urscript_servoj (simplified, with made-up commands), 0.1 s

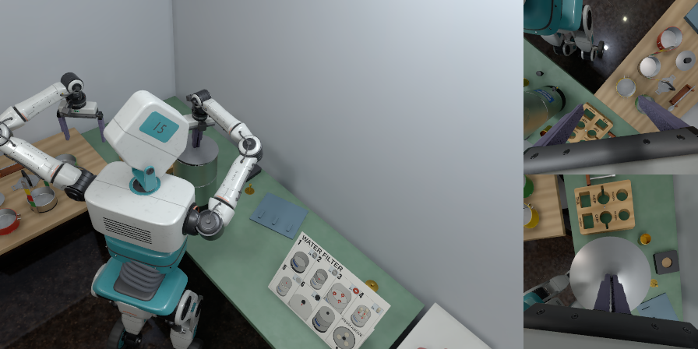R joints 114 12 -96 73 -66 90 18, 500 -5 344, 4 11 -99, 69 -72 -6, 5. L joints 10 116 19 113 -54 104 -131, 302 386 406, 0 0 -100, -32 95 0, 128. Torso joints 353. Base. Camera -756 -521 1586, 69 11 -72, 28 -95 11
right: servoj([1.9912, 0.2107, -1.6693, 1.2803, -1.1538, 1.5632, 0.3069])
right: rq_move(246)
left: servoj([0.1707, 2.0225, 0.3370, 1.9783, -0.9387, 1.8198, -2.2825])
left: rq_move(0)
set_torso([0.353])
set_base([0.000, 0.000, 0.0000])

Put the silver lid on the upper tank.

right: servoj([2.0010, 0.2003, -1.6826, 1.2988, -1.1743, 1.5593, 0.3303])
right: rq_move(255)
left: servoj([0.1703, 2.0235, 0.3378, 1.9790, -0.9378, 1.8193, -2.2816])
